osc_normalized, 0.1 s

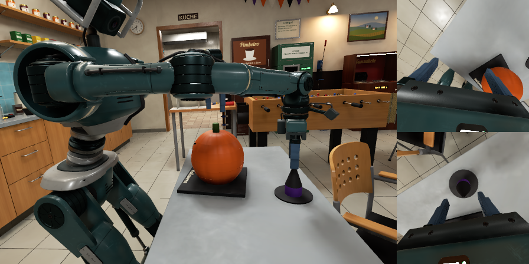R 610 -92 110, 1 1 -100, -25 -97 -2, 68. L 389 251 220, 0 1 -100, 50 -86 -1, 110. Base. Camera 410 -699 350, -10 97 -24, 99 9 -6

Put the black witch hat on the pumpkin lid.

[0.004, -0.007, -0.105, 0.000, 0.000, 0.000, -0.23, 0.000, 0.000, 0.000, 0.000, 0.000, 0.000, -1.00, 0.000, 0.000, 0.000]
